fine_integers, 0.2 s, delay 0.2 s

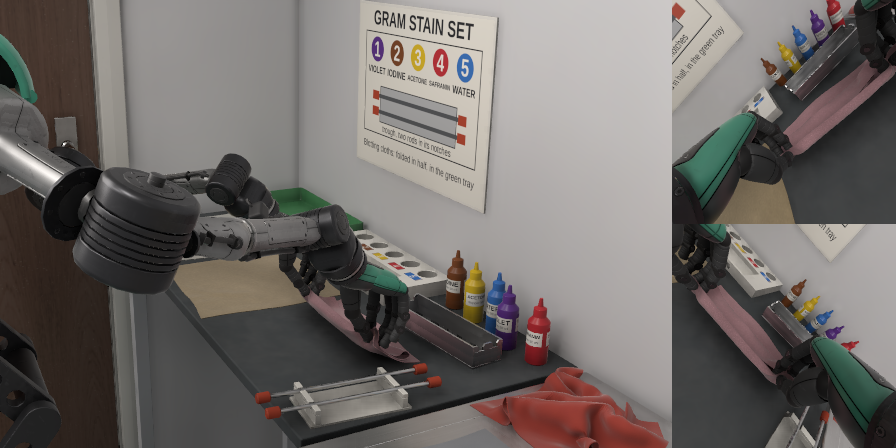R 536 -236 896, 6 2 -100, 95 32 6, 0, tips 17 48 120, 26 56 125, 4 56 125, -12 51 122, -28 53 109. L 530 -36 894, 7 0 -100, -99 13 -7, 0, tips 19 -46 120, 23 -60 125, 5 -57 125, -12 -52 122, -28 -55 109. Base. Camera -12 -1218 1422, 43 85 -31, 90 -45 1
53631,-23593,89649,18134,25195,767,0,1676,4784,12015,2627,5590,12549,388,5586,12485,-1223,5092,12204,-2764,5282,10946,53009,-3594,89439,-20404,23161,-723,0,1853,-4617,12048,2254,-5983,12544,455,-5747,12493,-1230,-5244,12188,-2770,-5506,10912,0,0,0

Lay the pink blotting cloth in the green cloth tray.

54732,-23533,93831,18138,25197,770,0,1934,7000,10816,1967,3860,11726,489,4685,12084,-1223,5072,12202,-2755,5265,10945,54350,-3607,93596,-20403,23161,-720,0,1950,-6820,10836,1943,-4012,11727,475,-4850,12076,-1231,-5237,12189,-2765,-5501,10913,17,-3,4
